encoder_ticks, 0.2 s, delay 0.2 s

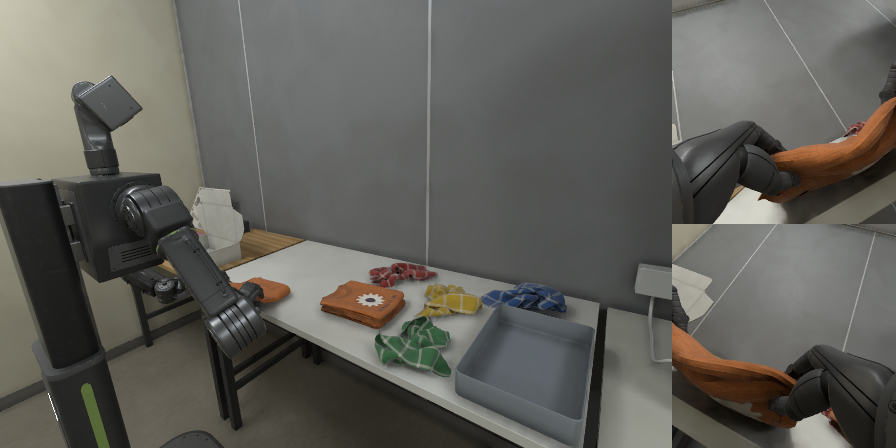R joints 6 47 -74 115 -86 -56 129, 373 -80 56, 71 42 -56, 62 0 78, 4, tips 14 27 105, 20 44 106, 3 43 106, -11 40 103, -23 39 92. L joints 6 49 -75 116 -87 -56 130, 372 88 56, 71 -42 -56, -62 0 -78, 5, tips 14 -27 106, 21 -45 106, 3 -44 106, -11 -41 103, -24 -40 92. Torso joints 742. Base. Camera -194 -959 547, 73 63 -25, 64 -76 -6
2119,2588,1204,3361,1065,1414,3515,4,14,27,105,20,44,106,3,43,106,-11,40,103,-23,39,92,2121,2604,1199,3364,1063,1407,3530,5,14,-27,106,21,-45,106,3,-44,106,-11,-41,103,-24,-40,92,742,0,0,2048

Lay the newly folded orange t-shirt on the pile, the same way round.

2174,2633,1258,3511,1412,1462,3310,0,15,55,94,16,29,99,4,35,102,-10,38,101,-23,39,92,2178,2654,1253,3513,1403,1466,3333,0,16,-56,94,16,-29,99,4,-36,102,-10,-37,101,-24,-40,92,742,0,0,2048
